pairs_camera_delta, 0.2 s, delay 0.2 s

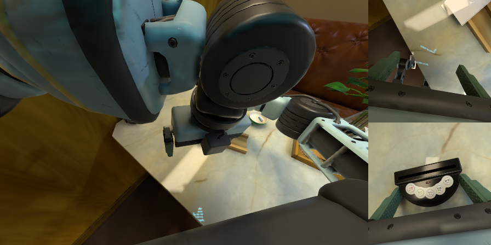R 170 -147 706, 28 4 96, 91 31 -28, 110. L 28 54 277, -10 54 84, 97 -12 20, 110. Base. Head -12 49. Camera 452, 0 -66 -75

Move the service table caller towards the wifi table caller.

R: position x=+0 y=+0 z=+0 grip=-14 | base forward=+0 left=+0 turn_left=+0.0
